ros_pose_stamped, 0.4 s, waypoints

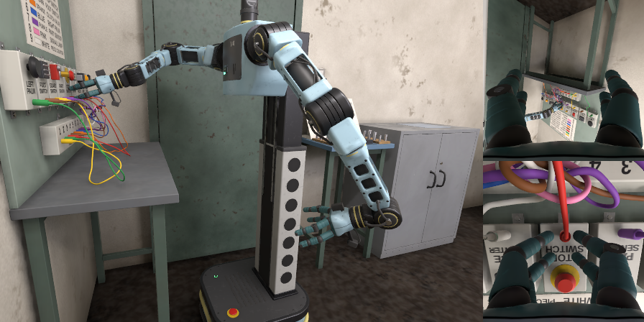R 649 -219 1090, 95 -2 -32, 2 100 1, 26, tips 18 -21 131, 19 21 131, -19 20 131, -19 -20 131. L 3 365 724, 64 -67 -39, 68 72 -12, 112, tips 19 66 131, 19 -66 131, -19 -66 131, -19 66 131. Base. Camera 467 991 1101, -36 -90 -24, -93 37 2
right_pose: {position: {x: 0.6491, y: -0.2187, z: 1.0899}, orientation: {x: 0.010, y: 0.812, z: -0.003, w: 0.583}}
right_gripper: {position: 0.0257}
right_thumb: {thumb_x: 0.0184, thumb_y: -0.0208, thumb_z: 0.1312}
right_index: {index_x: 0.0186, index_y: 0.0212, index_z: 0.1313}
right_middle: {middle_x: -0.0186, middle_y: 0.0203, middle_z: 0.1309}
right_ring: {ring_x: -0.0186, ring_y: -0.0205, ring_z: 0.1309}
left_pose: {position: {x: 0.0032, y: 0.3653, z: 0.7239}, orientation: {x: 0.275, y: 0.787, z: -0.251, w: 0.492}}
left_gripper: {position: 0.1117}
left_thumb: {thumb_x: 0.0186, thumb_y: 0.0660, thumb_z: 0.1311}
left_index: {index_x: 0.0186, index_y: -0.0661, index_z: 0.1310}
left_middle: {middle_x: -0.0186, middle_y: -0.0661, middle_z: 0.1310}
left_ring: {ring_x: -0.0186, ring_y: 0.0661, ring_z: 0.1311}
base: {forward: 0.0000, left: 0.0000, turn_left: 0.000}

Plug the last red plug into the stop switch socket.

right_pose: {position: {x: 0.6253, y: -0.2178, z: 1.0990}, orientation: {x: 0.012, y: 0.845, z: -0.001, w: 0.534}}
right_gripper: {position: 0.0254}
right_thumb: {thumb_x: 0.0181, thumb_y: -0.0206, thumb_z: 0.1314}
right_index: {index_x: 0.0186, index_y: 0.0217, index_z: 0.1312}
right_middle: {middle_x: -0.0186, middle_y: 0.0205, middle_z: 0.1310}
right_ring: {ring_x: -0.0186, ring_y: -0.0207, ring_z: 0.1308}
left_pose: {position: {x: 0.0033, y: 0.3654, z: 0.7239}, orientation: {x: 0.275, y: 0.787, z: -0.250, w: 0.492}}
left_thumb: {thumb_x: 0.0186, thumb_y: 0.0661, thumb_z: 0.1310}
left_ring: {ring_x: -0.0186, ring_y: 0.0661, ring_z: 0.1310}
